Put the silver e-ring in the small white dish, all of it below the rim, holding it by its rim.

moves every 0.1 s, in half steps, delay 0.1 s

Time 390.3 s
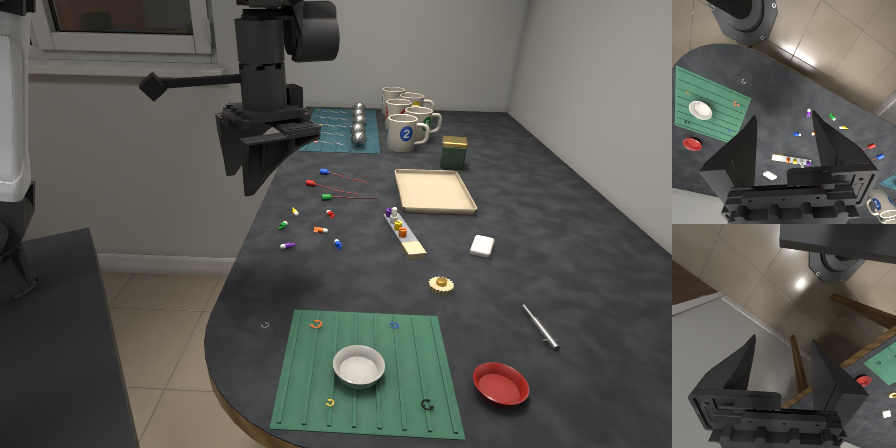C529 R542558238500600499450501587075 L473557390500600500450500587075

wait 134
L503508493500508500496
L507516486500516500486
L513530473500526500500
L519542460500532500491
L522560449500538500500
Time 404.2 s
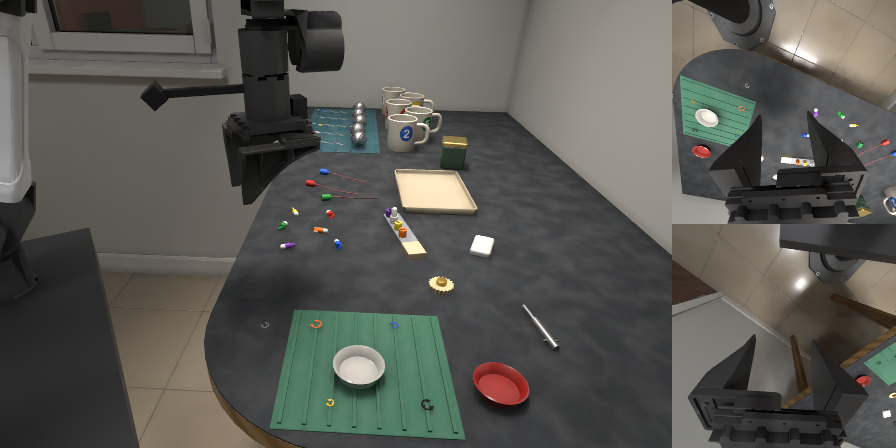C529 R542558238500600499450501587075 L475562385500600499463501593052

L523570442500540500491
L522576440502540501500
L520578439502540501491
L520578445500540500500
L520576454499540502491
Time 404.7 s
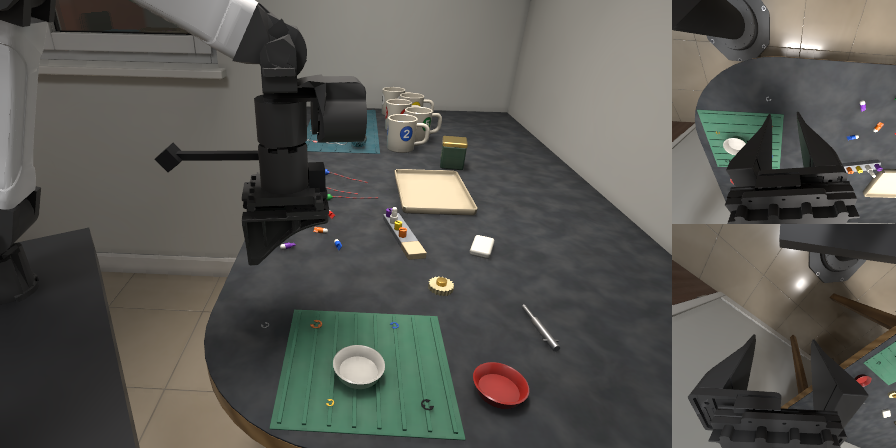C529 R542558238500600499450501587075 L480579371500600499494501600034

L518568467501540503500
L511556477502538501496
L506542487500532500500
L501528494500524500500
L499514497500514500500
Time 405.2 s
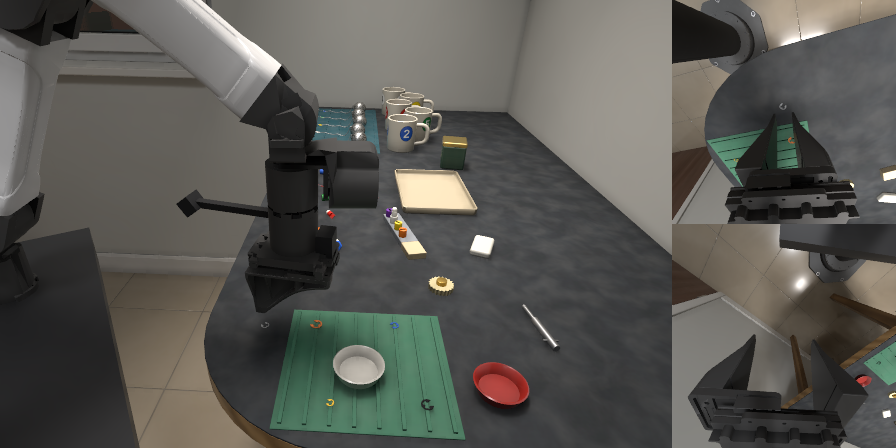C529 R542558238500600499450501587075 L482591365499600499521501598021

hold
hold
hold
L500502500500502500500
hold
hold
L502502501
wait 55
L501512498501502498500
L502522496
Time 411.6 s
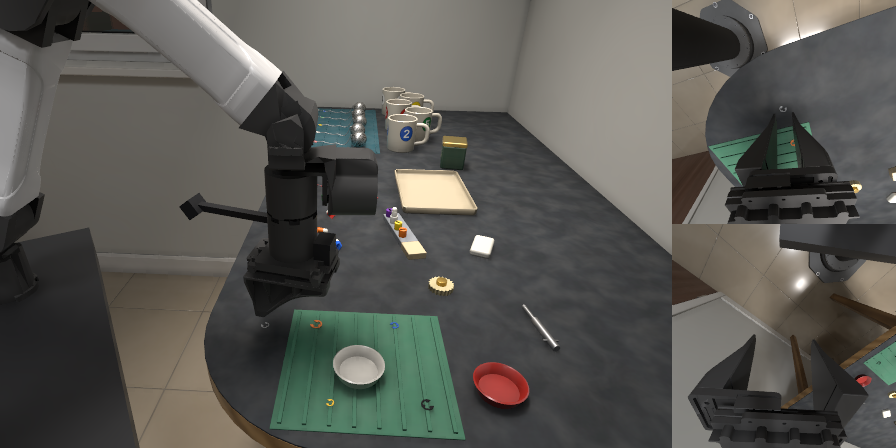C529 R542558238500600499450501587075 L482592365500600500524501597021

L501526498501502498500
L501524498504502497500
L501520498
L502520501
L502518501500500500500
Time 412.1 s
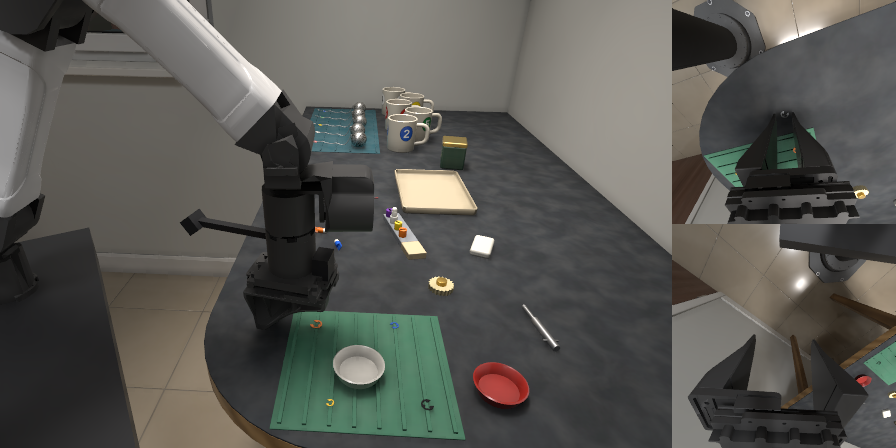C529 R542558238500600499450501587075 L482597365501600501525499597021

L500516500
L500512500500500500488
L500512500
hold
L504512506504502497497
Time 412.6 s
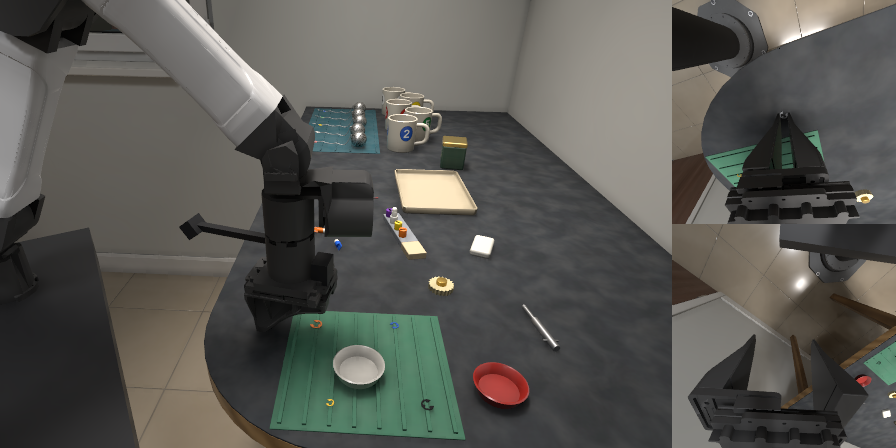C529 R542558238500600499450501587075 L481598364500600499524501597010

hold
L505512507504502497504
hold
hold
hold
hold
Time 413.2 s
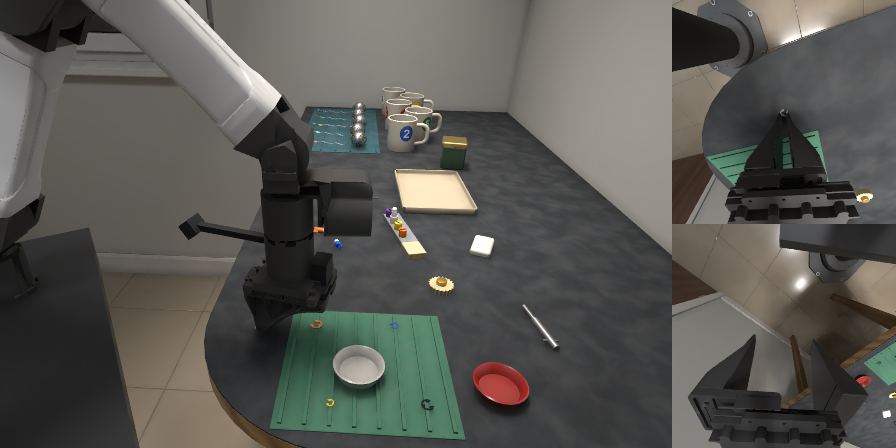C529 R542558238500600499450501587075 L481598364501600499525500597007

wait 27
L505506504
L503500504
L501494503
L499490502503500499507
L498488504
L497488507500500500507
L495488506
L496490505
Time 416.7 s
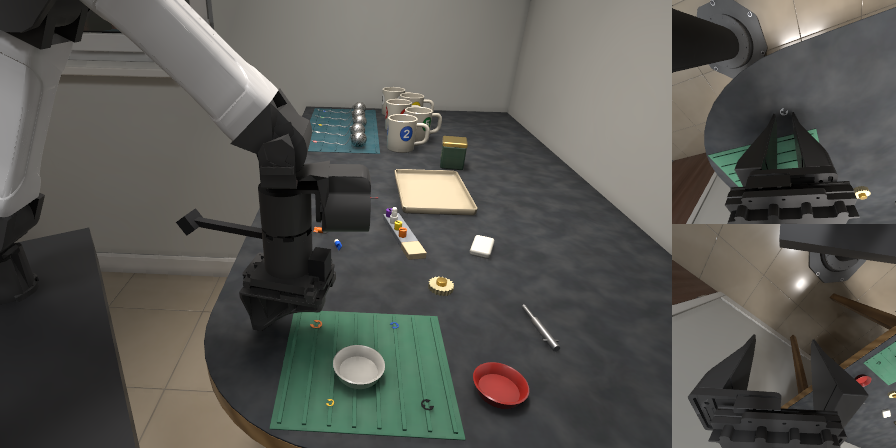C529 R542558238500600499450501587075 L481595364501600499525500597021

hold
hold
L497498501
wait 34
L497500501
L495502502497502501500
L495506502496502503500
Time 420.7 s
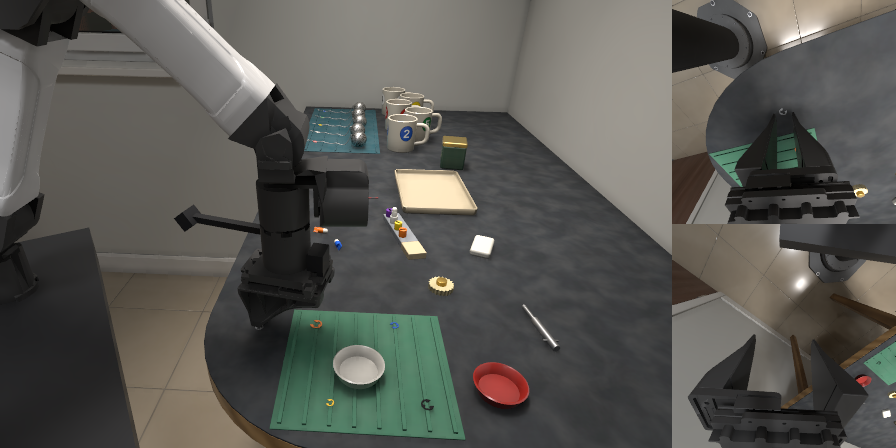C529 R542558238500600499450501587075 L480595365501600499525501597021

L496508500496500503500
L498510499496500503500
L500512500
L500514500
L502516501
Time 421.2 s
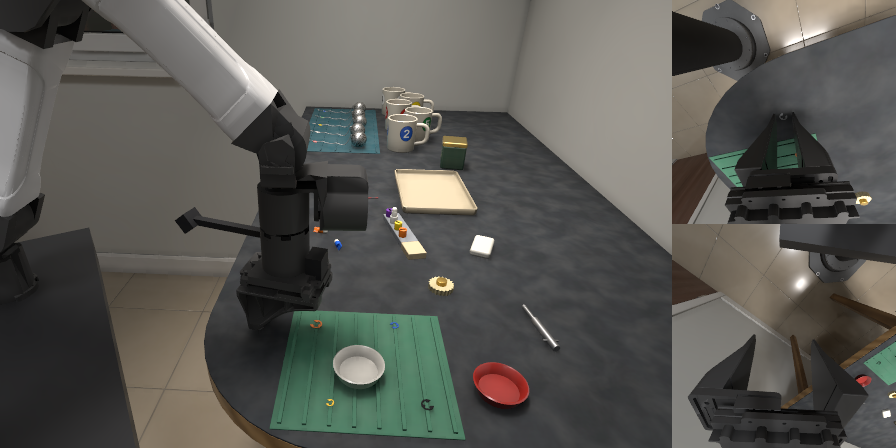C529 R542558238500600499450501587075 L480597365499600497525503597021

L502516501
hold
L502510501498500499488
L502510501
hold
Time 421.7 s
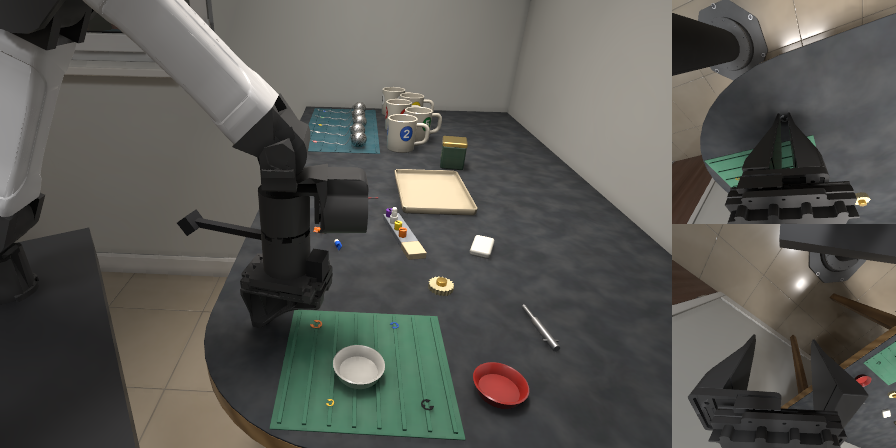C529 R542558238500600499450501587075 L480598366499600498525502597010

L500500500500500500500
hold
hold
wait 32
L501490498
L501480498
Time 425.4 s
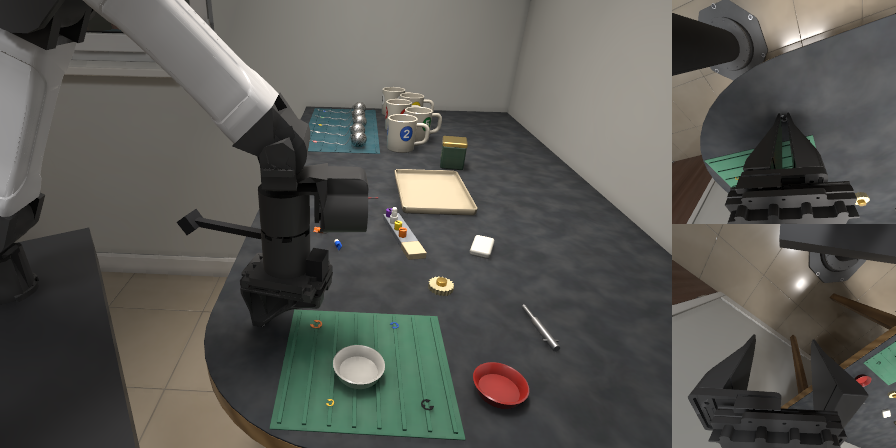C529 R542558238500600499450501587075 L480597366499600499525501597009

L500480500
hold
L501496498
hold
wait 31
L503504495500500500512
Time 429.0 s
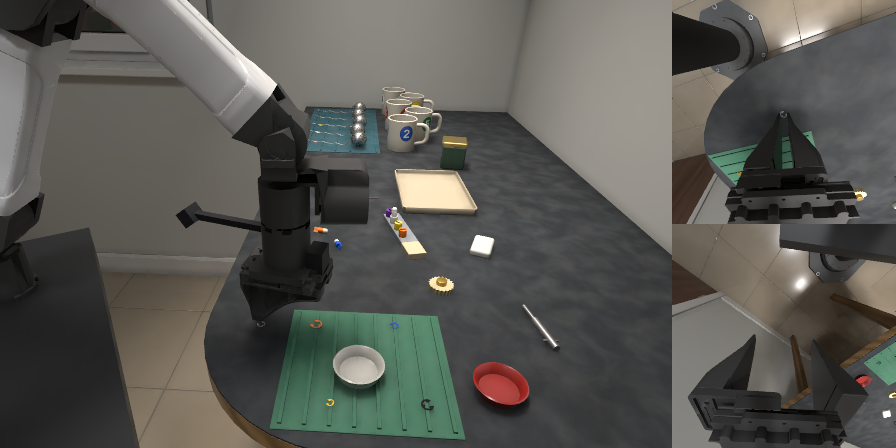C529 R542558238500600499450501587075 L480595366499600499525501597009

L506510492501498498500
L507514495
L504514497
L500516500
L500516500
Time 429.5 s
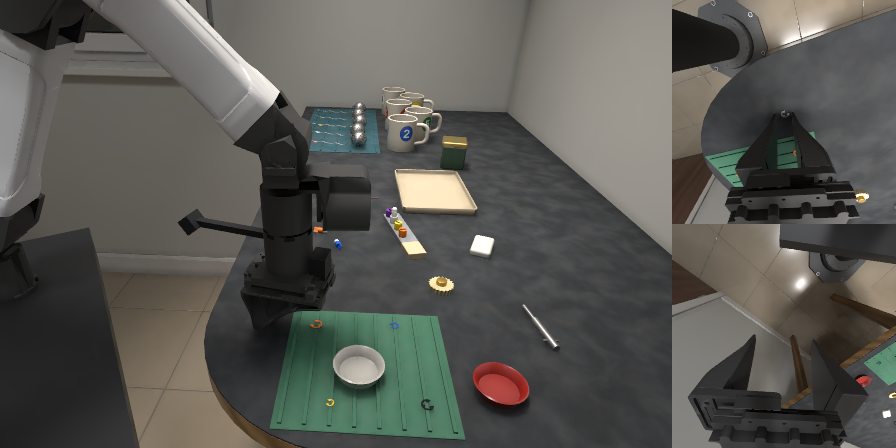C529 R542558238500600499450501587075 L481597365500600499525501597021

L500516500
L500518500500500500488
hold
hold
L502518501
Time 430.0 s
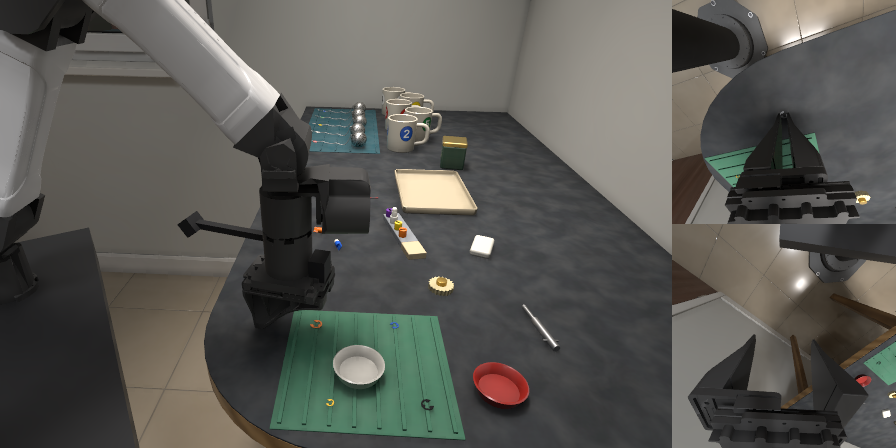C529 R542558238500600499450501587075 L480598365500600499524501597008

hold
L502518501501500498500
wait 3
L503510499
L503504499
L500498500
L498492499500500500507
L497490501500508500500
L499488502500516500508
L499490502498522499500
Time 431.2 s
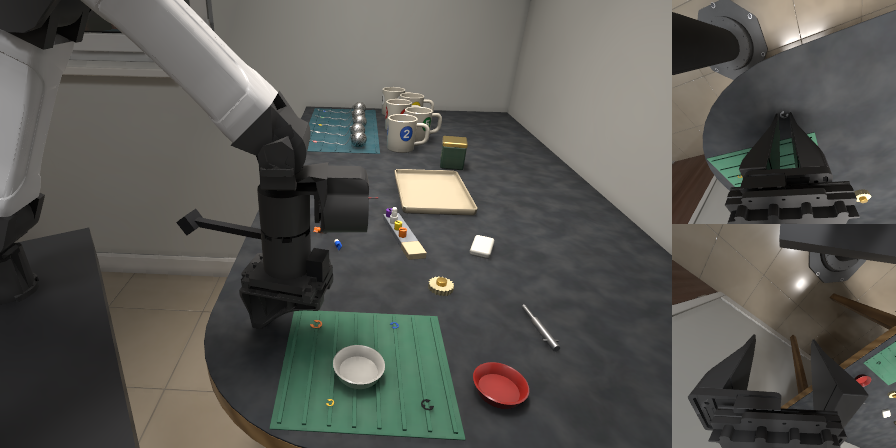C529 R542558238500600499450501587075 L480596365500600500533500594021

L499492502498522499500
L500496500498516499500
L498498499
hold
hold
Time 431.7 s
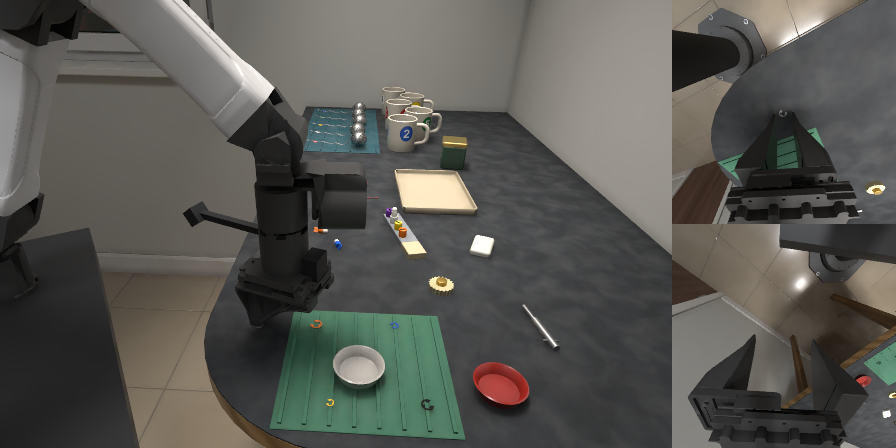C529 R542558238500600499450501587075 L480596365500600498539501592021

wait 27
L501502498
L503504499497502501500
L503506499
L503508499496502503500
L503510499
L503512499
L502514501
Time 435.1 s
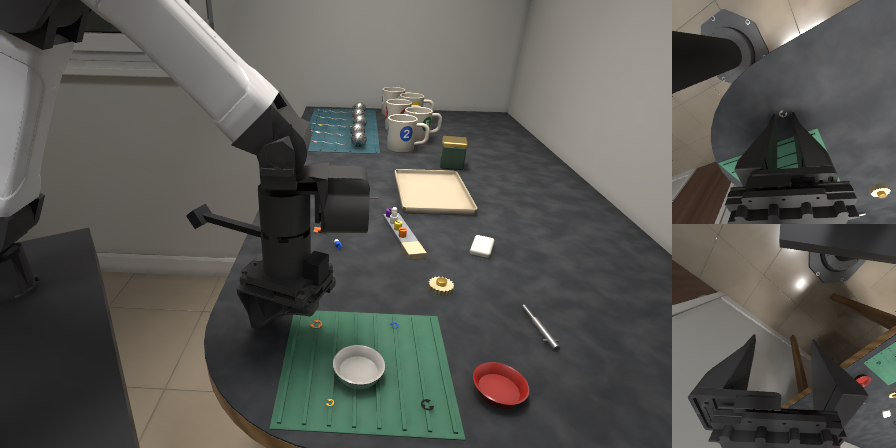C529 R542558238500600499450501587075 L481597365499600497539503592021

L500516500
L500516500498500499488
hold
hold
L499512493496500500497
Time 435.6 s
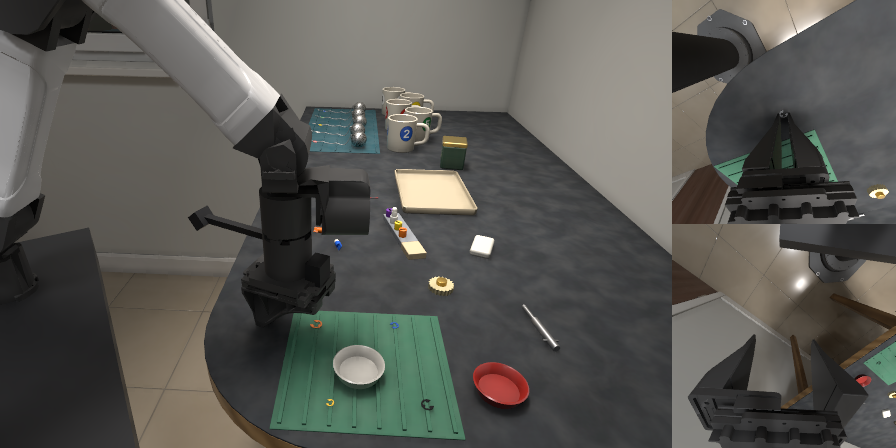C529 R542558238500600499450501587075 L481598366500600498539502592010

hold
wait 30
L499496493
L500480491
L499468493
L504464497
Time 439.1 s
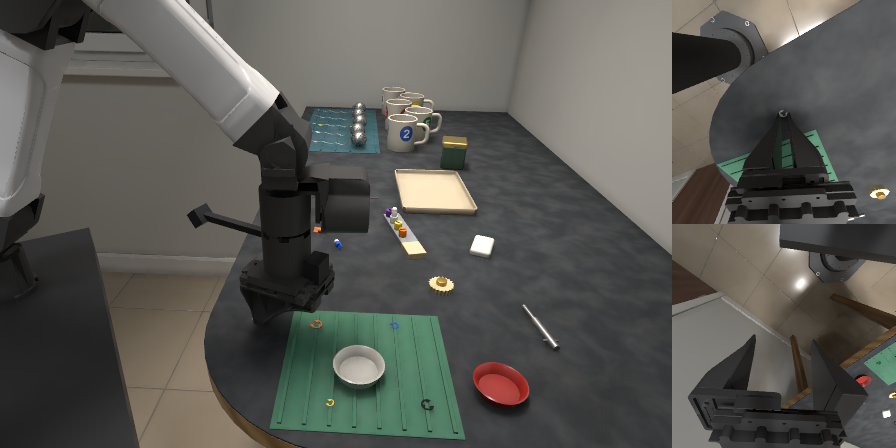C529 R542558238500600499450501587075 L481595366499600497539503592010

L504476497498500499500
hold
hold
L499496497
hold
hold
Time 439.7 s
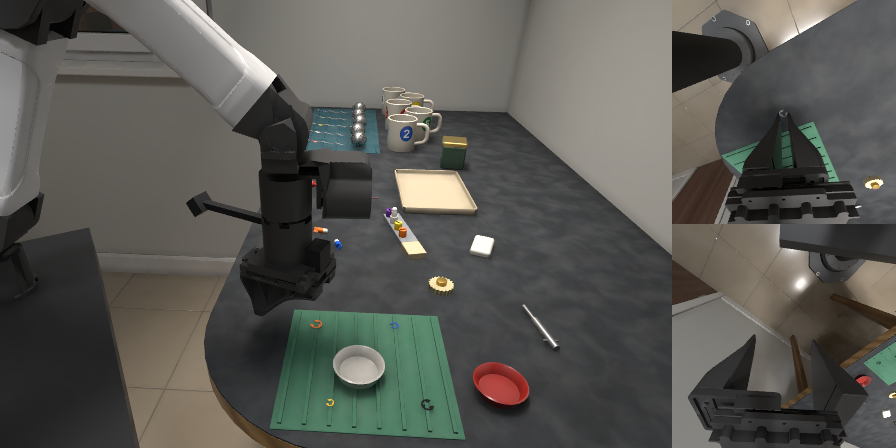C529 R542558238500600499450501587075 L481592366499600497539503592010

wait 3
L508494493
L518488486
L537484473
L553484459
L568488446500500500500
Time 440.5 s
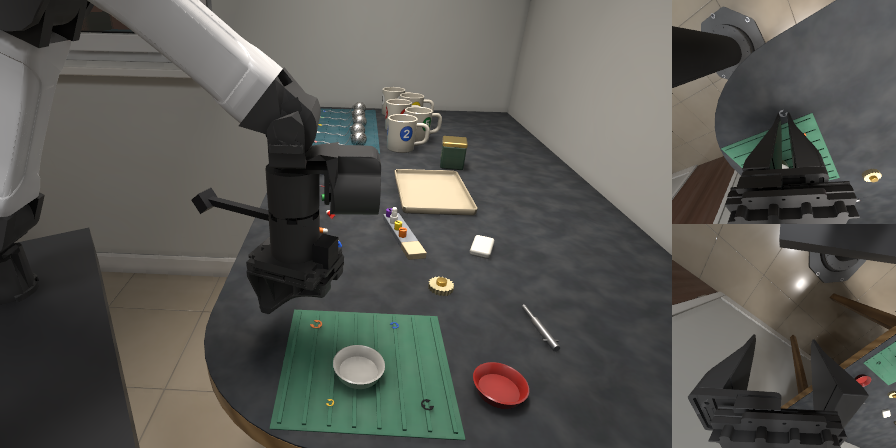C529 R542558238500600499450501587075 L486590362500600497539503592010

L576494439
L581500437
L580504439
L572508446
L560510458
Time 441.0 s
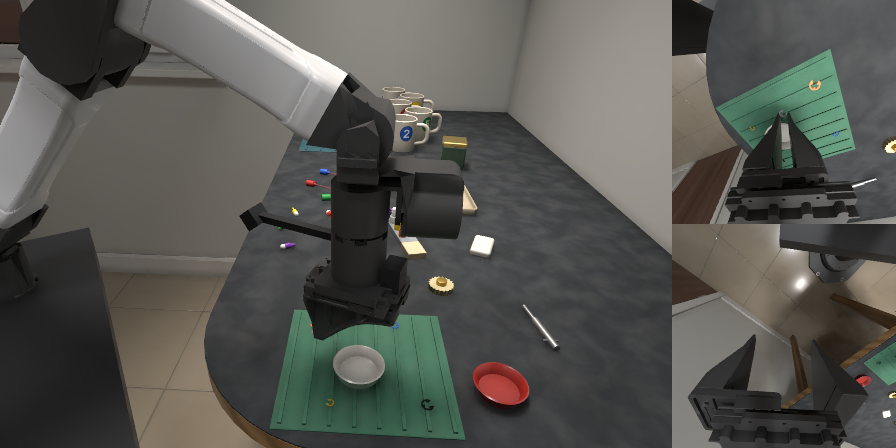C529 R542558238500600499450501587075 L505589348501600497540503592010

L541512471502498501500
L522510482
L511506492
hold
hold
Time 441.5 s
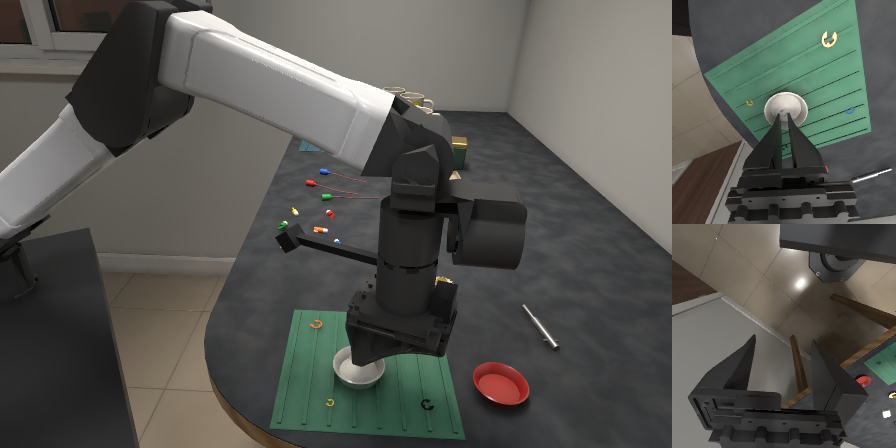C529 R542558238500600499450501587075 L512591342501600497539502592010

L497502501502500501500
hold
L497502501
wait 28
L501508503
L500516504
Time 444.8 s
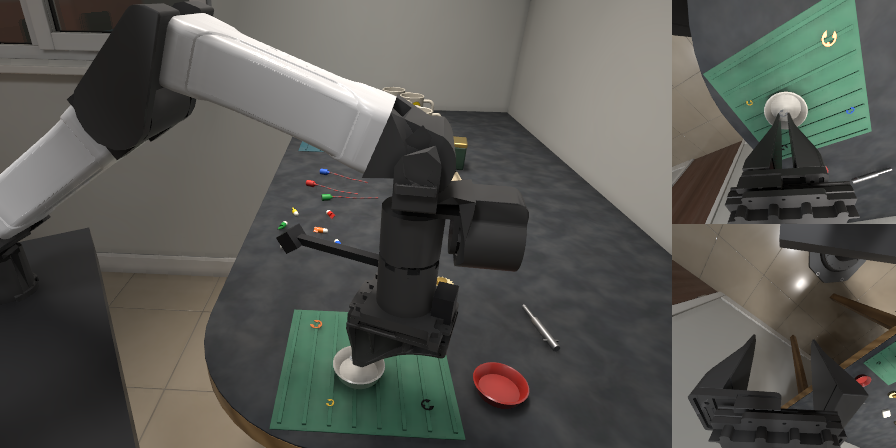C529 R542558238500600499450501587075 L512591342501600498539502592010

L500524504
L499528502
L501526503
L503518504
hold
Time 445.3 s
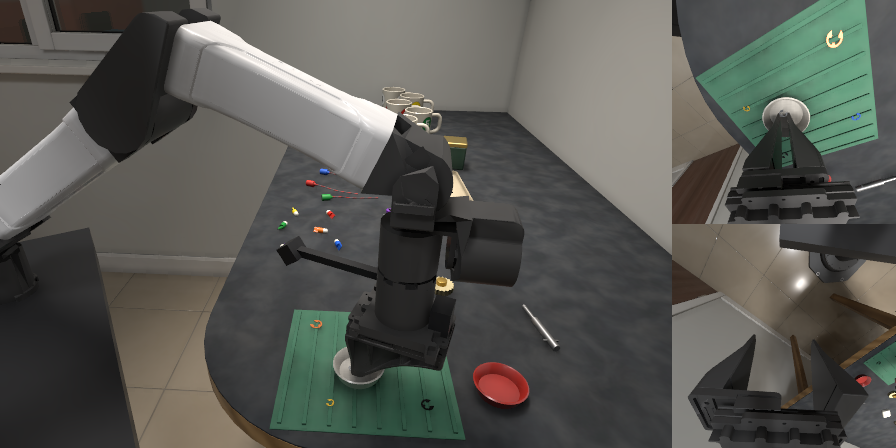C529 R542558238500600499450501587075 L512595343500600498539502592010

hold
L502510501500500500508
hold
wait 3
L504504506
L504494506503500499505
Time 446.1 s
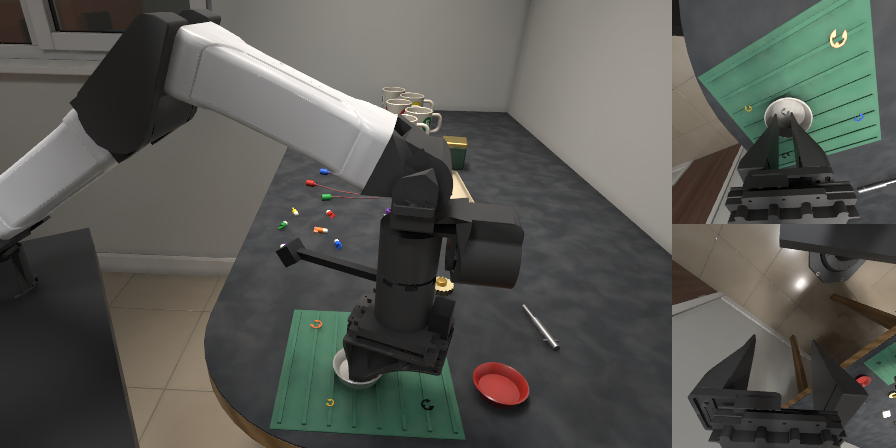C529 R542558238500600499450501587075 L512595342500600497539503592018

L505472504
L505448504503502499503
L502430501
L498422499500500500503
L497422501
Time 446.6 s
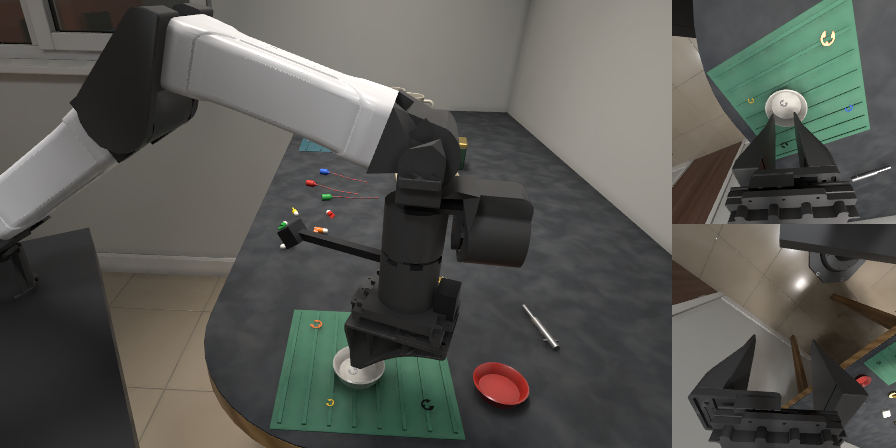C529 R542558238500600499450501587075 L512585342500600498539502592028

L497428501
L497448501
L497474501
L497492501
hold
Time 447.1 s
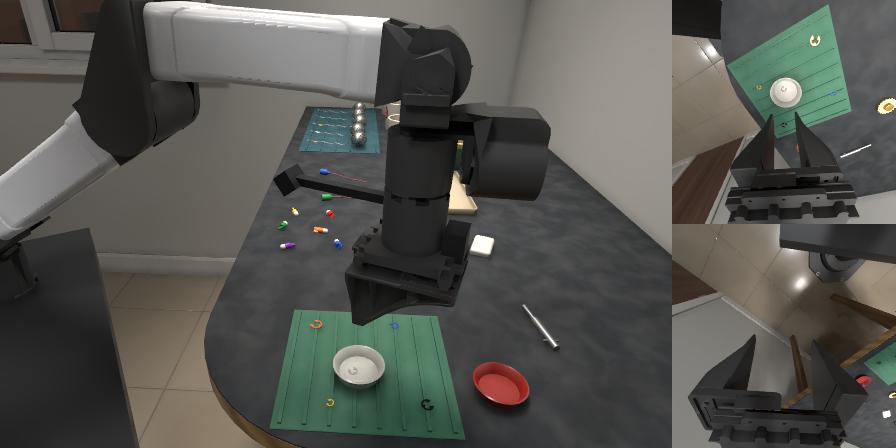C529 R542558238500600499450501587075 L512573343500600497539502592029

hold
hold
hold
hold
hold
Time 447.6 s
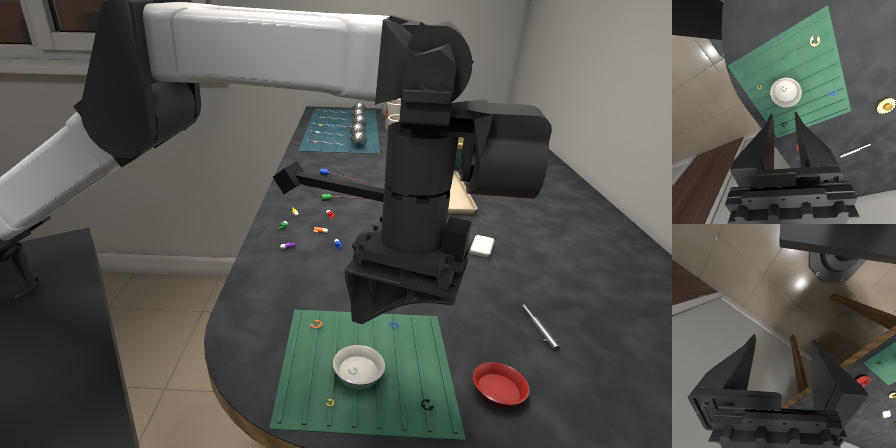C529 R542558238500600499450501587075 L512573343500600497539502592029

hold
hold
hold
hold
hold
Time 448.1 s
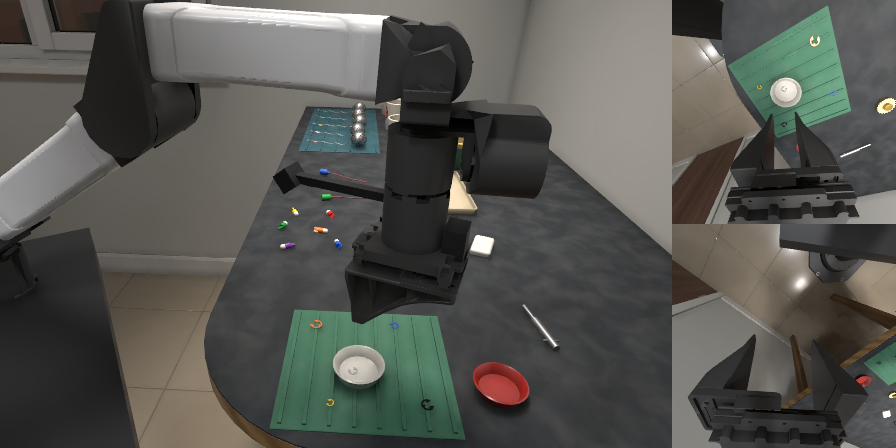C529 R542558238500600499450501587075 L512573343500600497539502592029

done
